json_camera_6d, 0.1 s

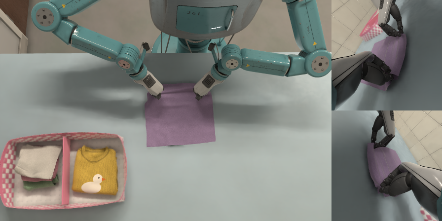R -43 -72 1294, -1 23 97, 72 68 -15, 0, tips 15 35 126, 21 49 125, 6 48 126. L 136 -72 1294, 2 22 98, 71 -69 14, 0, tips 18 -41 124, 22 -54 126, 4 -46 122. Base. Camera 2042, 0 -23 -97
{"right": {"position": [-0.043, -0.072, 1.294], "rotation": [0.698, -0.695, 0.170, 0.716, 0.682, -0.153], "gripper": 0.000, "thumb": [0.015, 0.035, 0.126], "index": [0.021, 0.049, 0.125], "middle": [0.006, 0.048, 0.126]}, "left": {"position": [0.136, -0.072, 1.294], "rotation": [-0.700, -0.694, 0.168, 0.714, -0.686, 0.142], "gripper": 0.000, "thumb": [0.018, -0.041, 0.124], "index": [0.022, -0.054, 0.126], "middle": [0.004, -0.046, 0.122]}, "base": [0.000, 0.000, 0.000]}

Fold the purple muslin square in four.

{"right": {"position": [-0.045, -0.073, 1.299], "rotation": [0.692, -0.701, 0.172, 0.722, 0.673, -0.163], "gripper": 0.000, "thumb": [0.020, 0.071, 0.109], "index": [0.018, 0.027, 0.114], "middle": [0.005, 0.036, 0.119]}, "left": {"position": [0.138, -0.073, 1.299], "rotation": [-0.699, -0.695, 0.168, 0.715, -0.681, 0.156], "gripper": 0.000, "thumb": [0.019, -0.068, 0.110], "index": [0.019, -0.031, 0.115], "middle": [0.005, -0.043, 0.120]}, "base": [0.000, 0.000, 0.000]}
